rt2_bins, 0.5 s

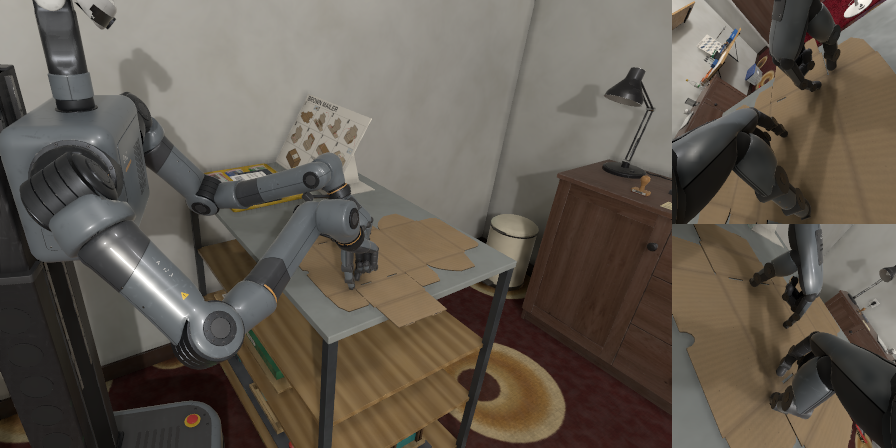R 587 -47 840, 3 -12 -99, 72 69 -7, 14, tips 17 23 123, 25 64 124, 6 44 75, -13 40 67. L 619 106 843, 3 13 -99, -70 71 7, 65, tips 17 13 122, 28 -95 126, 6 -44 75, -13 -40 67. Base. Camera 306 -894 1447, 23 86 -46, 97 -23 5

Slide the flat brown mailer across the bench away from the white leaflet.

0 81 90 128 128 129 99 217 128 128 128 128 132 129 128 128 128 128 128 128 98 85 129 128 128 98 84 128 128 128 128 127 128 128 128 128 128 128 128 128 128 128
